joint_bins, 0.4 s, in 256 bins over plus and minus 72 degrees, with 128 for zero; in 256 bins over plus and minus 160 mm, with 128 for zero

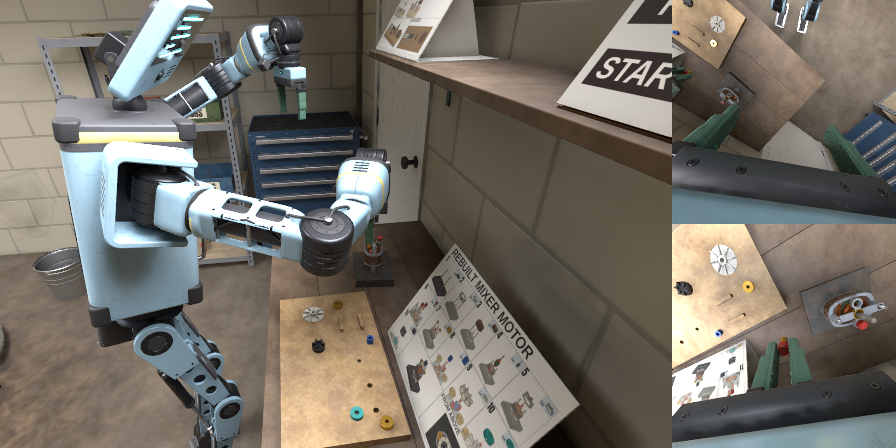R joints 81 51 -67 97 80 -100 82, 477 -308 1034, 0 0 -100, 63 77 0, 14. L joints 121 7 -73 71 -74 115 -109, 432 11 1317, 0 0 -100, 0 100 0, 110. Torso joints 512. Base. Camera -54 -992 1547, 46 74 -48, 84 -54 -2

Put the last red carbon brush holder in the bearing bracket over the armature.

135 97 124 97 123 128 120 0 128 128 128 128 128 128 128 255 128 128 128 128
